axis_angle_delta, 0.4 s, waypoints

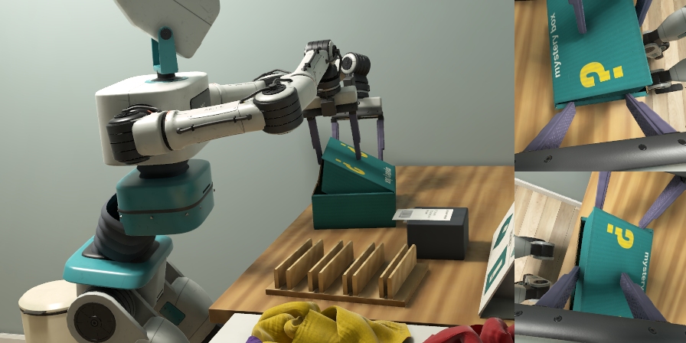R 449 90 139, 10 20 -97, 100 -3 9, 81. L 491 222 90, -1 -36 -93, -100 3 -1, 99. Base. Camera 558 -1783 552, -16 96 -23, 99 14 -8

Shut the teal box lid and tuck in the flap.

right position: -0.5 0.1 -1.8; rotation: -0.04 -1.00 0.00 8.0; gripper: 8.0
left position: -0.1 0.1 -1.1; rotation: 0.97 0.23 -0.09 1.0; gripper: 9.9
base: 0.0 0.0 0.0
